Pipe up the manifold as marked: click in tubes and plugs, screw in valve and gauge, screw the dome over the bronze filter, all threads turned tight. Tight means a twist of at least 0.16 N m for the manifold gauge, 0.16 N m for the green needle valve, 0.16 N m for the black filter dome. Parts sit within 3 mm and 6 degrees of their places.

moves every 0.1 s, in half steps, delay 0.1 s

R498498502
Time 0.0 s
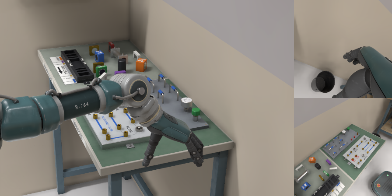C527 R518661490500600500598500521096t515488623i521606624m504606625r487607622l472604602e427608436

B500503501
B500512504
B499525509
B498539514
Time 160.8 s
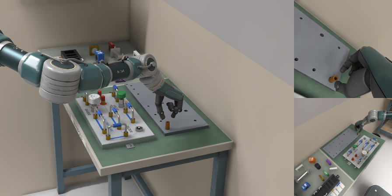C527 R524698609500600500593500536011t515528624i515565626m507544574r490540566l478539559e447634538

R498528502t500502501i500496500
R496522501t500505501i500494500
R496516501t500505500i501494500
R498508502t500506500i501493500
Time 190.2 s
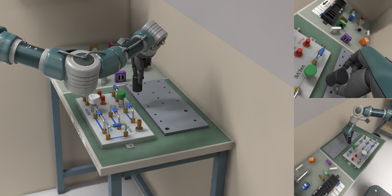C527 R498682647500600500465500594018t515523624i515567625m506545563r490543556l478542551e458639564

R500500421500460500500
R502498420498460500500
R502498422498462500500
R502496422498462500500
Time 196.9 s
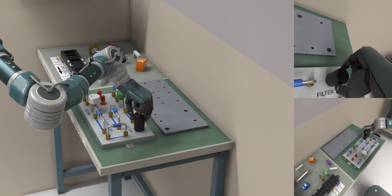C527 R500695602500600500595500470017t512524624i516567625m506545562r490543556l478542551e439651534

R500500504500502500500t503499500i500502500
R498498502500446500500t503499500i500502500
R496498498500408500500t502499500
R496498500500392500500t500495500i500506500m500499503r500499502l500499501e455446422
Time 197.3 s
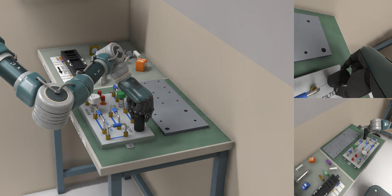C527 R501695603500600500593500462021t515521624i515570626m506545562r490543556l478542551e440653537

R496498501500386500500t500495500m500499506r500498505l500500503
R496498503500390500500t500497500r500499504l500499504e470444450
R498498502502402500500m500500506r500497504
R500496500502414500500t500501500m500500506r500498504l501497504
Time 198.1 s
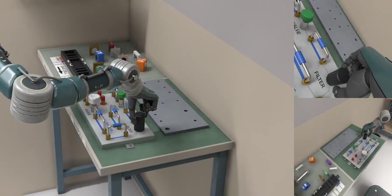C527 R500696602500600499554501584027t515518624i515576626m506544573r490540564l479539558e433639523

R498496502502404500500r500501501l500500501
R498498504500396500500
R498498504500388500500
R496498501500388502500t500503500i500495500
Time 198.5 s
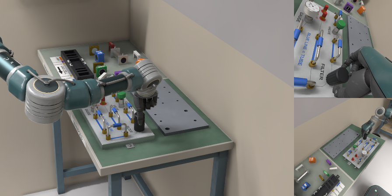C527 R501695602500600500490500600027t515518624i515576626m506544574r490540566l479539559e440644532

R496498501500402502500t500505500i500494500
R496498501498424500500i500494500e542492570
R496498500498458500500t500504500i500494500
Rt500503500i500494499
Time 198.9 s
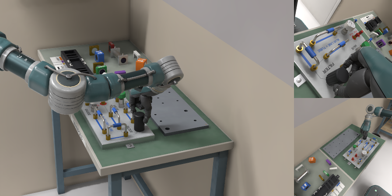C527 R501695603500600501429500570021t515522624i515571626m506544574r490540566l479539560e451646548

R496500498498498500500t500504500i500499499
Rt501502500i501495499
R498498500498506500500t501511497i502484496m500500498r500500498l500501498
R498498502500528500500t502520494i504474492m500500497r500500497l501500497
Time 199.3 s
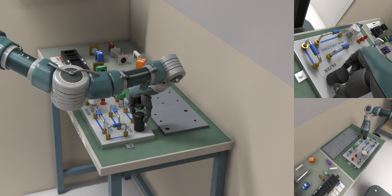C527 R501695602500600500424500565018t515524624i515570626m507544574r490540566l479539560e451645550

R498500500500556498500t503525492i505471490m500500497r500500497l501500497
R498500498500586498500m500500497r500500497l501500497
R498500498500606498500m500500497r500500497e443492410
R496498498500616498500t505525492m500500497r500500497l500500498
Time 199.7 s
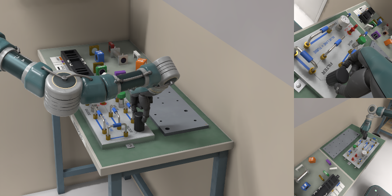C527 R501695603500600499452501588016t513525624i518568626m507544571r490540562l479539556e446646541

R496498500500614498500m500500497r500500497l500500498
R496498500500602498500
R496498501500590498500t507525492m500500497r500501497l500501498
R496500501500584500500
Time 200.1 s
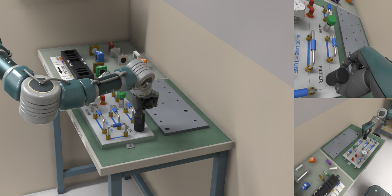C527 R501695602500600499528501596015t513526624i518568626m507544567r491540559l479539553e435641525

R496500501500582500500t507525492m500500497e482500484
R496500503500582498500t507525492m500501498r499501499l500501499e486526496
R496500503500588498500e493550511
R496498503500600498500
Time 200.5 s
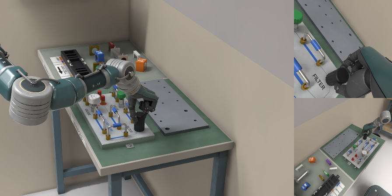C527 R501695602500600499577501564016t514525624i518567626m507544563r490541557l479541552e431642522

R495498505500610498500t507526492r500502499l500501499
R497498506500614498500
R497498506500606498500t504515496i500484495r500501500
R499498506498586498500t500502500i500499500r500499500l500499501
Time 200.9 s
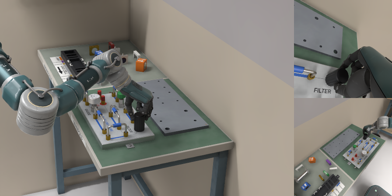C527 R500695602500600500600500494017t515525624i518567626m507545563r490543556l478542551e435653530

R499498506498548498500t500499500i500501500
R497498506500496500500i501502500r500499500
R498498502500446500500t502499500i501502500
R496498500500410500500t502498500i501503500
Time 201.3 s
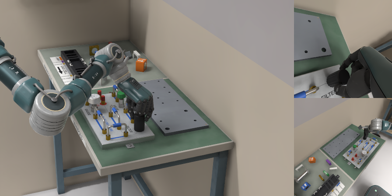C527 R501696603500600500592500461020t513522624i518569626m507545563r490542556l478541551e439658539

R496498500500396500500t500495500i499506500m500499504r500498502l501499502
R498496502502396500500t500495500i498505500m500500506r500499506l501499503
R498496502502400500500t500498500i497503500m500500506r500499506e479448457
R498498502502406500500m500500506l501499505
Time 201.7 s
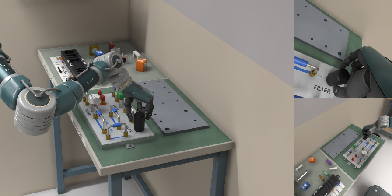C527 R500696602499600499596501528027t515518624i518574626m507544567r490540559l478540553e432649526

R498496502502412500500m500499505r500500502
R500496502504414500500r500500502l500500504
R500496502502414500500r500500502l500500502
R498498502502414500500r500500502
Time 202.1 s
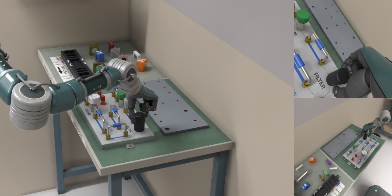C527 R500695602500600499560501580027t515518624i516575626m507544573r490540564l479539558e431644523

R498498502502406500500m500500501r500500502
R498498502500394500500
R498498504500386500500
R496498503500384500500t500501500i499499500e565502591
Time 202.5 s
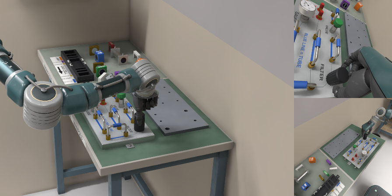C527 R501695602500600499496501600027t515518624i516575626m507543574r490540566l479539559e438648532

R496498501500398500500t500505500i499494500
R496496500500420500500t500505500
R496498500498450502500t500505500i500493500
R496498500498478500500t500504500i501493500
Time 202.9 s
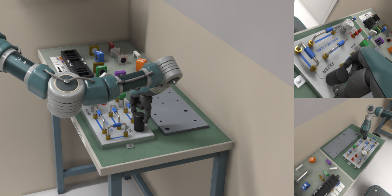C527 R501695603500600501431500573021t515521624i515571626m507543574r490540566l479539559e449648548

R496500500498494500500t500504500i501498499
Rt500501500i501494499
R498500500t501511497i502484496m500500498r500500498l500500499
R498500500498516500500t502521494i503475492m500500497r500500497l500500497
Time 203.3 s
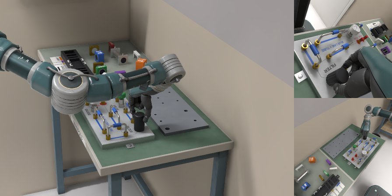C527 R500695603500600500424500565018t515524625i515570626m507544574r490540566l479539559e451648551

R498500500498538500500t503527491i505470489m500500497r500500497l501500497e484496468
R498500500500568498500m500500497r500500497
R498500498500596498500m500500497r500500497l501501498
R496500498500612498500m500500497r500500497l500501498
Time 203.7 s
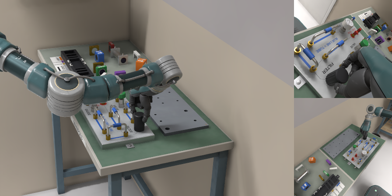C527 R501695603500600499443500582015t513525624i521567626m507544571r490540563l479539556e448648545

R496500498500618498500t509525492m500500497r500500497l500500498
R496498500500610498500t512525492m500500497r500500497l500500498
R496498500500598498500
R496500501500590498500t513525491i497471488m500500497r500501498l500501498
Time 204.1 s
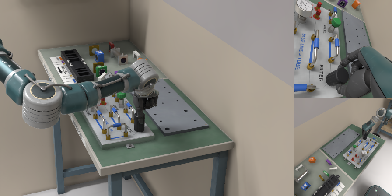C527 R501695602500600499519501598014t510526624i523567626m507544567r490540559l479540554e435646528

R494500501500586498500
R494500503500584500500e485512492
R494500503500586500500t509527491i500472489m500501499r499501499l500501499e489540507
R493498505500592498500
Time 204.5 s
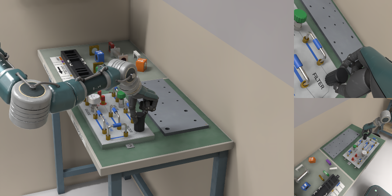C527 R501695602500600499572501569016t516525624i519567626m507544564r491541557l479541552e430644522

R495498505500598498500
R495498505500606498500t504527491i503474490m500501499r500502499
R497498508500612498500t503523493i503478493r500501499
R497498508500598498500t500510498i501491498
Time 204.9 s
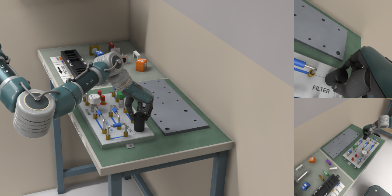C527 R500695601500600500600500507017t521524624i515567625m507545563r490542556l478542551e433654529

R499496508500574498500t499500500i501500500m500499501r500499501
R499498506498526498500t501499500i501501500
R500498504498476500500t502499500i501501500
R496498500500430500500t502498500i501501500
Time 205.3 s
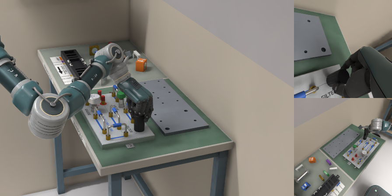C527 R501695603500600500591500458019t518523624i515569626m507545563r490542557l478542551e438662541

R496498500502402500500t500496500i500504500l500500501
R496498500502390500500t498494500i500507500m500499505r500499504l500499501
R498498502502388500500t496497500m500499507l501498505e475434440
R498496502502396500500m500499507r500499507l500499503
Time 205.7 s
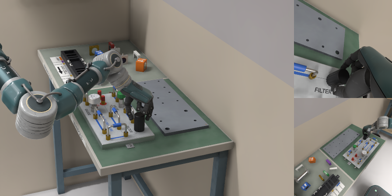C527 R500696602499600499598501519025t519519624i516573626m507544565r490541558l478541552e432653528

R500494502502406500500m499500505l500499502
R498496502502412500500t499501500m499500504r500500504l500500502
R500496502502414500500
R498498502502412500500
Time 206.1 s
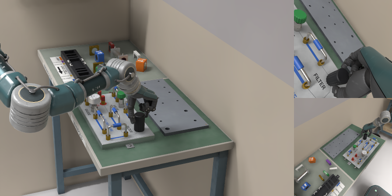C527 R500695602500600499563501578027t516518624i516576626m506543573r490540565l478539556e431646523

R498498502502406500500t499500500i499499500l500500502
R498498502502394500500
R498498504502386500500
R496498503500384500500l501500501e567502591
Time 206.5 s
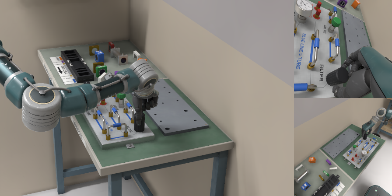C527 R501695602500600499500501600027t515518624i515576626m506543574r490540566l478540558e437650532

R496498501500394500500t500505500i500493500
R496496500498414500500
R496498500498442500500t500505500i500493500
Rt500504500i500495500
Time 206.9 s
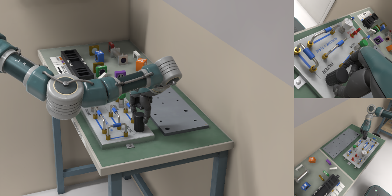C527 R501695603500600501433500574021t515521624i515571626m506543574r490540566l479540559e449650548

R498500500498494500500t500504500i500498499
Rt500501500i500495499
R496500500t501509498i502485497m500501499r500500499
Rt502519495i504476493m500500497r500500497l500500498
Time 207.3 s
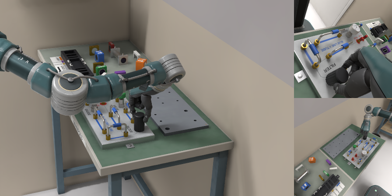C527 R501695603500600500425500566018t515524625i515571626m506543574r490540566l479540559e451649552

Rt502526491i505470489
R498498498500510500500m500500497r500500497l501500497
R496498498500532500500t503526491i505471489m500500497r500500497e487498472
R496498498498562500500m500500497l501501498
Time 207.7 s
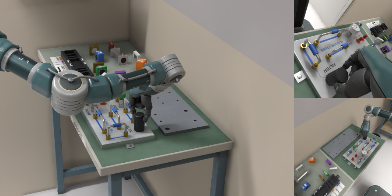C527 R501695603500600500426500567015t514526624i515568626m506543571r490540563l479540557e450649551

R496500498498590500500t505526492i501470489m500500497r500500497l500500498
R495500495498610498500t512525492i493472488m500500497l500500498
R493498495500616498500t516525492i489473488m501500497r500501497l500500498
R494498497500612498500t520524492i489472487m501500497l500501498e441474420
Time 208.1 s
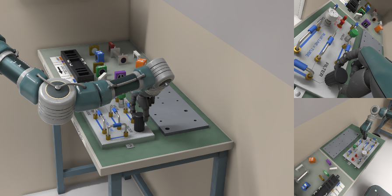C527 R501696603500600499475501597009t505529622i531563625m506543567r490540559l479540554e442650537

R496498500500600498500t522525491i494471487m500501498
R496498500500592498500i498471488m500501498r499501499l500501499
R494500501502588498500t510528490i503473490m500501499l500501499
R489500505502586500500t502527491i504474491m500501499r500501499e481516490
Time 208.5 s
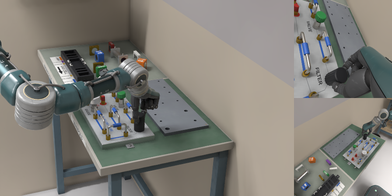C527 R502695602500600499547501589016t522525624i515567626m507544563r490541557l479541552e432645524

R489498509500586500500e485550508
R491498509500596500500e495566526
R493498507500606498500t501526491i505472490r499501499e509566543
R495498509500614498500e525564562
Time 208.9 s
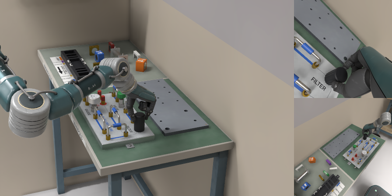C527 R501695601499600499590501543016t521526624i514568626m507545563r490542556l478542551e429652525

R497498510500614498500t501521494i504477493r500501500e539554577
R499498510500596496500t501509498i501491498r501500500e539540573
R499498508500570496500t502500500i500501500
R499498506500520498500t504500500i500501500r500499500
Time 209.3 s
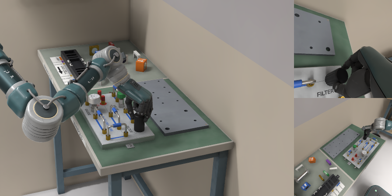C527 R500695602500600500595500469017t517524624i515568626m507545563r490543556l478542551e436662538

R499498506500472500500t504500500i500502500
R498498502500428500500t502499500i500501500
R496498500500400500500t500496500i500505500m500500501r500500501l500500501
R496496500500388500500t497493500i500507500m500499505r500499504l500498504
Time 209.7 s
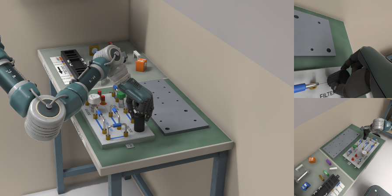C527 R501696603500600499598500481020t521523625i514570626m507545563r490542556l478542551e435661536

R498496502502388500500t496495500i501505499m500498507r500499503l500499503e475434440
R500496502502396500500t496498500i501502499m500498508r500499506l501498505
R500496502502406500500t497501500m500500506l500500503
R498498502502410500500t498501500r500500504l500500503
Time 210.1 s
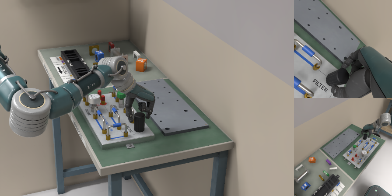C527 R500695602500600498583501556028t517517625i515576625m507543570r490541561l478540555e430649524

R498498502504410500500i500499500m500501502l500500502
R498498502502410500500r500500502
R498498502500404500500
R498498502500394500500l501500501
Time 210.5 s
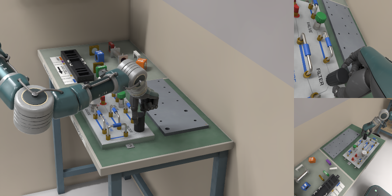C527 R501696602500600499533501594027t515518625i515576625m507544574r490540565l478540559e433649526

R498498502502386502500
R496498503500382502500t500501500l500499501e569494593
R496496503500396500500t500505500i500496500
R498496500498420500500
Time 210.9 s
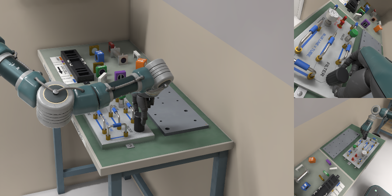C527 R501696602500600500456500590027t515518625i515575625m507544574r490540566l479539560e445652542

R496498498498450500500t500505500i500496500
R496498500498478500500t500505500i500496500
Rt500505500i500496500
Rt500501500i500499500
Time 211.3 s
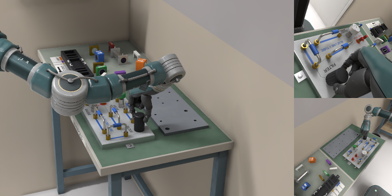C527 R501695603500600500424500565019t515524625i515571625m507544574r490540566l478539560e451650552

Rt501511497i501490498m500500499r500500499l501501498
Rt502521494i503480494m500500497r500500497
Rt503526491i504474491l501500497
R496500500t502525491m500500497r500500497l500500497
Rt502526491i503474491m500500497r500500497
R496500500m500500497l500500498
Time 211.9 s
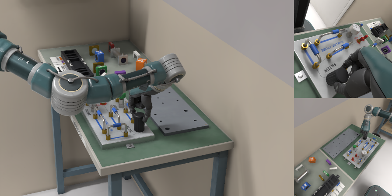C527 R501695603500600500424500566015t515526624i516569625m507544571r491540563l479539557e451650552

Rm500500497r500500497l501501498
hold
R498500502500506500500t504526491m500500497r499501497l500501498
R498500502500526500500
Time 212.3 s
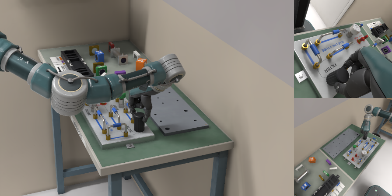C527 R500695602500600500425500566015t514526624i515569625m507544567r491540559l479540554e451650552

R498500500500552498500m500500497l500500498
R498500500500582498500e459504428
R498500500500604498500m500501498r500501499l500501499
R498500502500614498500
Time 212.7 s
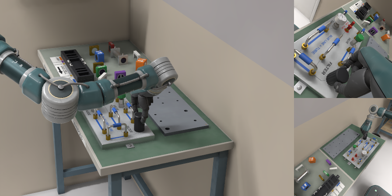C527 R501695602500600499460501592015t515527624i514569625m507544563r490541557l479541552e446651543

R498500502500614498500
R498500502502606498500t502526491r500501499
R498500502502596498500
R498500502500590498500
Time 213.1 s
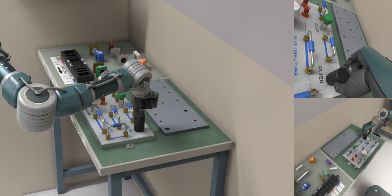C527 R500695602500600499536501593016t515527624i515569625m507545562r490542556l478542551e434648527

R498500504500588498500e480506485
R498500504500588498500e483542504
R500500504500596500500e493568525
R500500502500608500500
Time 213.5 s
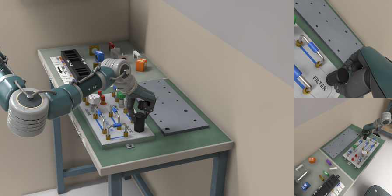C527 R500695602500600499584500554016t514526624i515568625m507545562r490542556l478542551e429650523

R500500502500616498500
R500500502498616498500t503523493i504479493r500501500e535554577
R500500502498598500500t501510498i501491498
R500498502498574500500t501500500i500501500r500499500
